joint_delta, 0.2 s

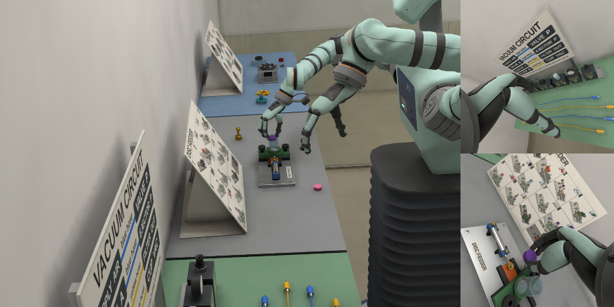R joints 57 77 -57 121 74 -63 61, 483 -225 125, 0 0 -100, 92 39 0, 21, tips 13 22 105, 21 56 106, 6 55 105. L joints 39 132 -20 97 -97 84 -164, 400 520 441, 0 0 -100, -82 -57 0, 81, tips 13 10 103, 18 -89 104, 3 -90 105. Torso joints 241. Base. Camera 530 1565 922, 5 -90 -43, -100 -2 -7

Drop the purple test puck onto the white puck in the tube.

R470569514490540567412485t501504499i500497499m500499500 L498499502499499500500500t500500500 B500500500
